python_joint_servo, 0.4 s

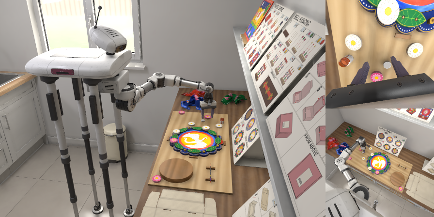R joints -73 97 100 78 -99 -82 66, 735 347 71, 0 0 -100, -93 -36 0, 62. Torso joints 646. Base. Camera 774 -1497 1005, -18 89 -43, 98 19 -2
arm.servo_j([-1.276, 1.687, 1.749, 1.353, -1.729, -1.424, 1.152])
arm.gripper.move(0.062)
torso.move(0.646)
base.move(0.000, 0.000, 0.000)

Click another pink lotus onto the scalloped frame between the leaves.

arm.servo_j([-1.241, 1.635, 1.747, 1.086, -1.711, -1.443, 1.591])
